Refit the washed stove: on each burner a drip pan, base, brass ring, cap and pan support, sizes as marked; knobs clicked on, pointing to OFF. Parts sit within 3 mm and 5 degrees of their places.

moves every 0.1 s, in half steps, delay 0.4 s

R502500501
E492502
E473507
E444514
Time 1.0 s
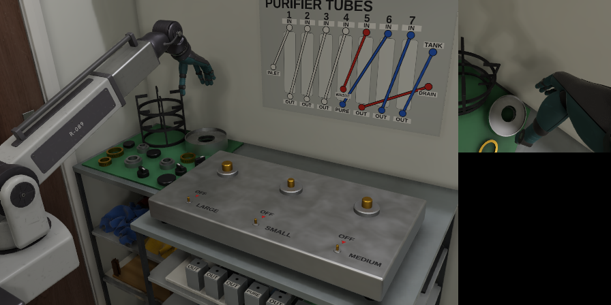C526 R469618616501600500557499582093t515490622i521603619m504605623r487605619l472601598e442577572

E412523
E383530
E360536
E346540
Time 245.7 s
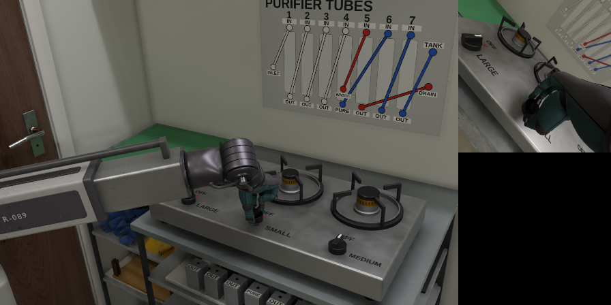C526 R510651473503600503534496594029t515522622i524566622m506566623r492529564l483531556e478605444

R500510500
R499514502
R499510502
hold
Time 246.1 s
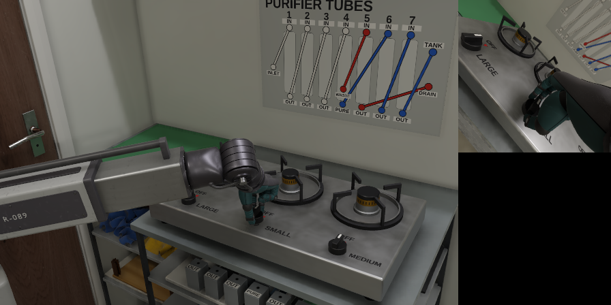C526 R510652473503600503534496594029t515521622i524566622m506566623r492529564l483531556e477606444

hold
Rt502517496i498495499m500488496
R499498502t501506499i499498500m500496499r500500499
Rt500499500i501500500m500501500r500500501l501500500
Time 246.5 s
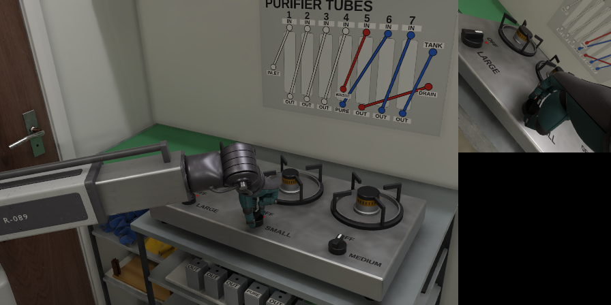C526 R510654473503600503534496594030t514521622i523566622m506566623r492529564l483531556e477607444

R501496503i501500500r499500500l499500500
R501490503496500503500i500501500r500500499l499500500
R501484503494504506500t500500499m500500499r500500499l500500501
R500484500495516504500t500498500i500503500m500503500l501500500
R498488499499532502500t501494500i500508500m500509499r500500503l500500502
R498494499499560502500t501495500i500508500m500510499r499501506l500500506
R500500500499584502500t501498500m500507500l500501510
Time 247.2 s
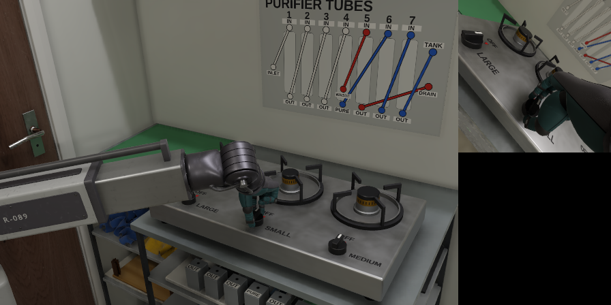C526 R510652473502600502534498594034t514519622i524568623m506568623r492529565l483531556e478605445

R501500503498596499500t500502500i500503500l500501507
R501500503498598499500r500500506
R501500503498598499500r500500505l500500502
R501500503498598499500l500501502
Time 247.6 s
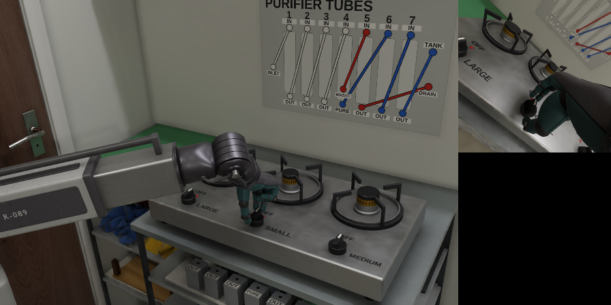C526 R510650473499600500564500577047t515514621i524575623m506577622r492529569l483530560e468603448

R501500503498598499500r500501503l500501506
R501500503496594498500
R500496500496574498500
R501492498497548501500
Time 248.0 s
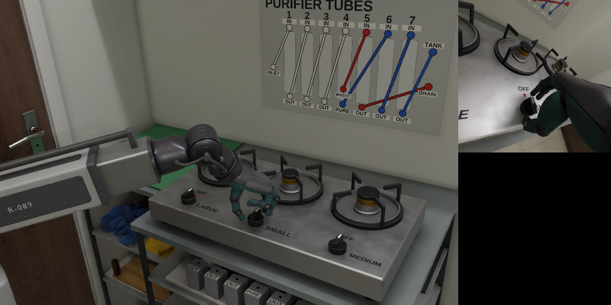C526 R509650473499600501599501516046t515517622i524577623m506579623r492530576l482531565e458604462

R501494498497524501500
hold
hold
hold
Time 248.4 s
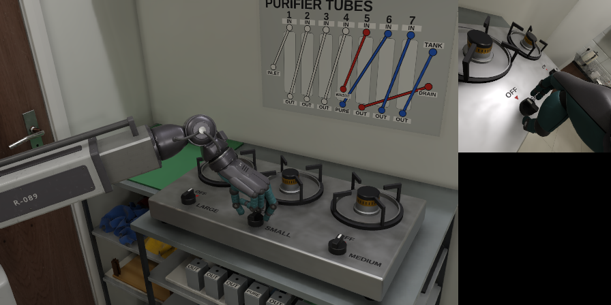C526 R509649472500600501589500454046t515517622i524577623m506579623r492531578l482532570e459603474

R501500503500500500500
Ri500499500m500498500
R499502502t500504500i500495500m500495500
R500506500m500495500
Rm500495500
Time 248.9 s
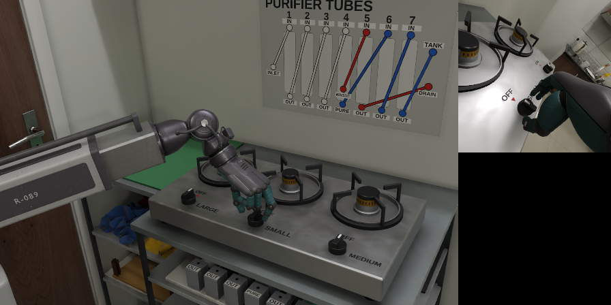C526 R509649472500600500587500451046t515517622i524577623m506579623r492531578l482532570e460603475

Rt500503500i500497500m500495500
R501500503t500503500m500495500
Rt500503500i500498500m500495500
Rt500504500i500497500m500495500
Rt500504500m500495500
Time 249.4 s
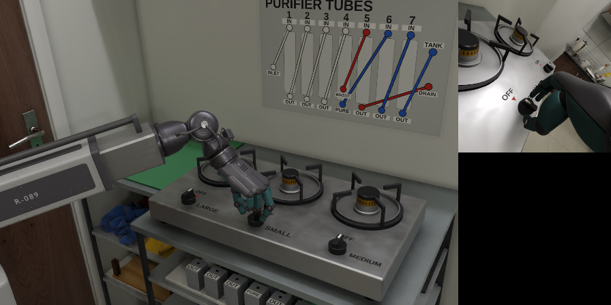C526 R509650472500600500587500451037t515520622i524572623m506573623r492531578l482532570e459603475

Rt500504500i500498500m500495500
Rt500504500i500497500m500495500
Rt500504500m500495500
Rt500504500i500497500m500495500
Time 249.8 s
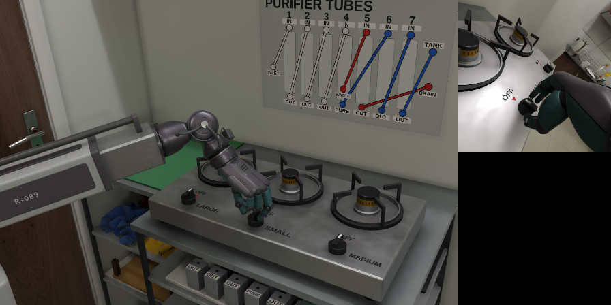C526 R509650472500600500587500451029t515524622i524569623m506566623r492531578l482532570e459603475

Rt500504500i500497500m500495500
Rt500504500m500495500
Rt500504500i500497500m500499500
Rt500504500i500497500
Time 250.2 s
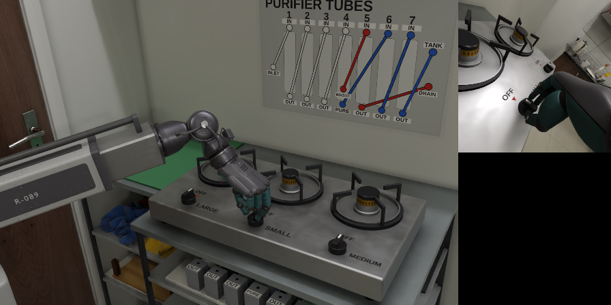C526 R509650472500600500587500451019t515529622i524566623m506560623r492531578l482532570e459603475

Rt500504500i500501500
Rt500501500i499500500m500498499
Rt501508497i499496499m500493497r500500498l500500499
Rt502515494i499491498m500489495r500499496l501499497
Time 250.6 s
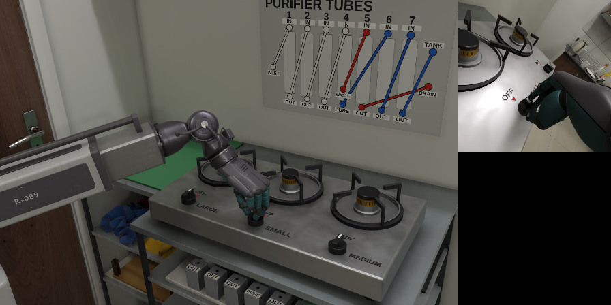C526 R509649472500600500587500451012t515533622i524564623m506557623r492531578l482532570e459603475

Rt502519491i499489497m499488494l502499496
Rt502515493i499492498m499490495r500499496l502499496
R501500503500498500500t501512495i499495499m499491496r500499496l502499496
R501500503500486500500r500499496l501499496
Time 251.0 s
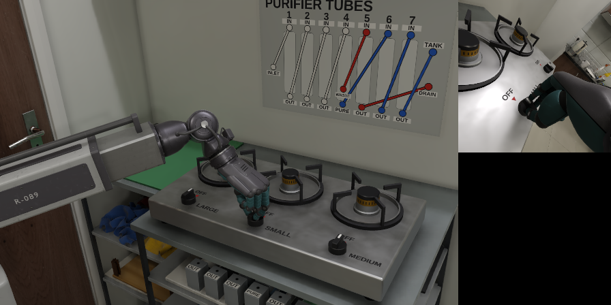C526 R509650472500600500587500451010t515535622i523563623m506557623r492531578l482532570e459603475

R499500502500472500500r500499496l501499496
R499500502500464500500r500499496
R501500503500466500500t501513495i499494498r500499496l500500498
R500500504502480501500t502515494i499493498m499490495r500499496
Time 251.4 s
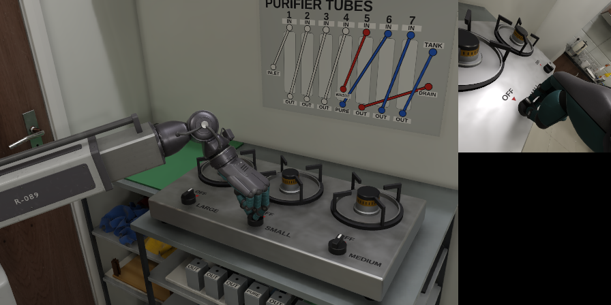C526 R509650472500600500588500453008t515536621i523562623m506556623r492530573l484530564e459603474

R498500504502492501500t502517493i499492498m499489495r500499496l500501499
Rt502518493i499491498r500500496l500501499
Rl500501499
Rr500500497l500501499
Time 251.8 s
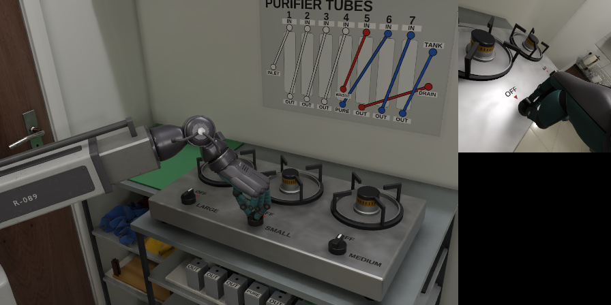C526 R510649472501600500597499475008t515536621i523562623m506556623r492528569l484530560e458603469

hold
hold
R501506503m500488494r500501498l501500500
R498510504499502502500
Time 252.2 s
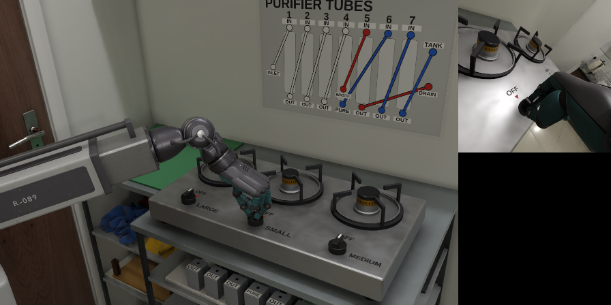C526 R509649472500600500597500477008t515536621i523562623m506556623r492528566l483531558e457603469

R498512504
R499516506
R499518506
R499522506
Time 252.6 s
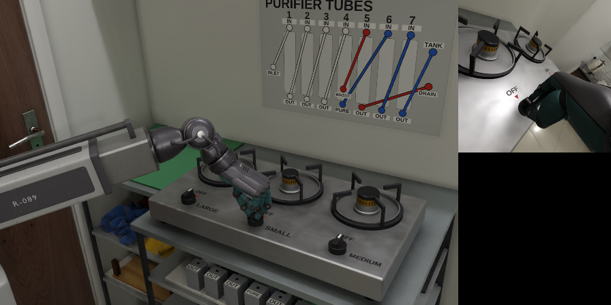C526 R509650472500600500597500476008t515536621i523562623m507556623r493528565l483531557e457604469

R499524506
hold
R499524506
hold
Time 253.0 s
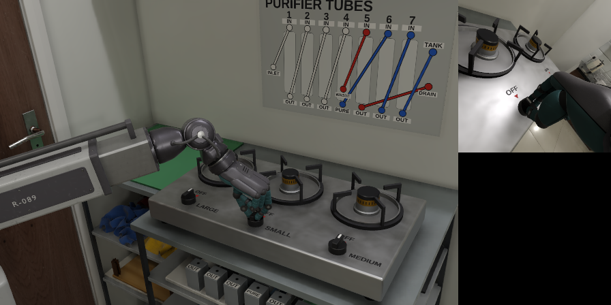C526 R509650472501600500597499476007t515536621i523561623m508556622r493529565l483531557e458604469

hold
R499524506
R499526506
Rm498489496r499500498
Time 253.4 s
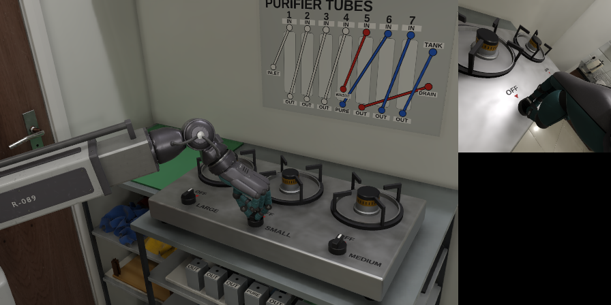C526 R510650472501600499597499476007t515536621i523561623m508556622r493529565l483531557e458604469

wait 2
R497516505
R497506505
R497500505
R497496505
R499496506
hold
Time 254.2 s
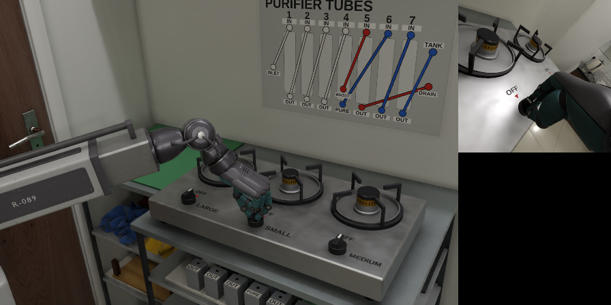C526 R510650472500600499597500476008t515536621i523562623m507557623r492528564l483531557e458604469

hold
R497496505
R498494504t502517492m498487493
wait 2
R498496504t501509497i499495499m499493497r500500499
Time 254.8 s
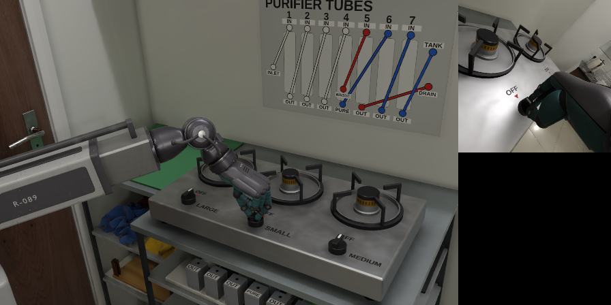C526 R509650472500600500597500476008t515537621i523562623m507557624r492528564l483531557e458603469

R498498504t500500501i501500500m501500500r500500501l500500501
Rt500499500i500501500m501501500r499500500l499500500
R498496504r500500499l501500500
R499480502t500499499i499500499m500500499r500500499l501500500
R501460503i500500499m500500499l501500500
R499434502t500495500i500504500m500504499r500500501l500500501
R497414501t500491501i500509501m499511500r500501506l500500502
R489402499t500488501i500511501m499513500l500500508
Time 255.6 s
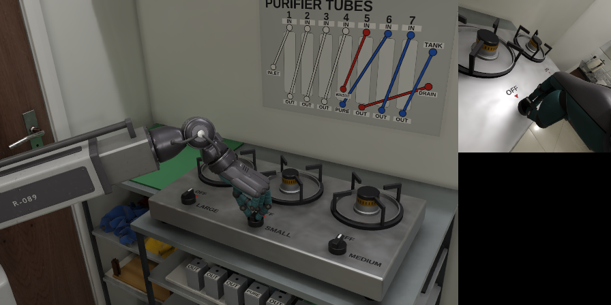C526 R509649472500600500597500476012t515536621i524565623m507560624r492528565l483531557e457602469

R478402495t500487501i500512500m499513500r500500506l500499508
R460416490500500500500t500488501i500511500m500511500r499502508l499501509
R450436487t500488500i500511500m500511500r499501503l499502507
R456458490t500488500i500511500m500511500r499501503l500502504
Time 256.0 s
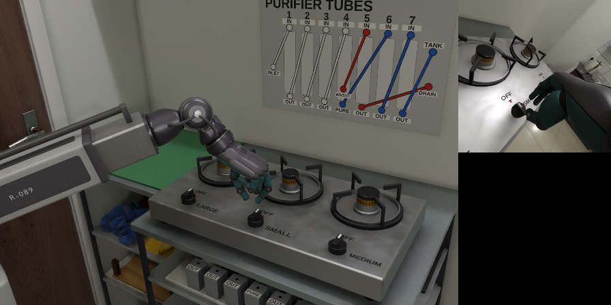C526 R509633472500600500597500476024t515529621i523570623m507567623r492529568l483531558e457587469

R472476494t500489500i500510499m500511500r500501502l500501502
R488492498r500501502l500501502
Ri500502500
Ri500499500
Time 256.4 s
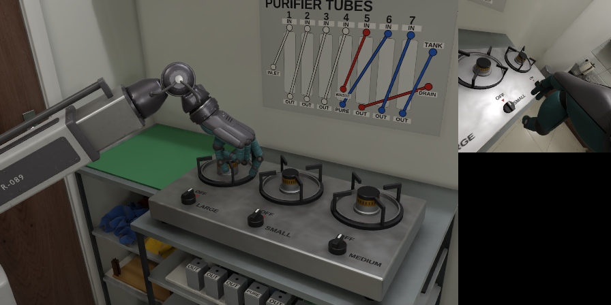C526 R500617469500600500597500476054t515514622i523585623m507581623r491530576l482532568e449576466

Ri500498500
R501500503
hold
hold
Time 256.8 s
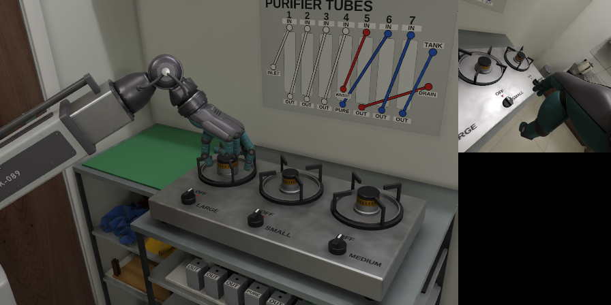C526 R497615469500600500597500476070t515505622i523592622m507590623r491531578l482533570e447575466

hold
hold
hold
hold
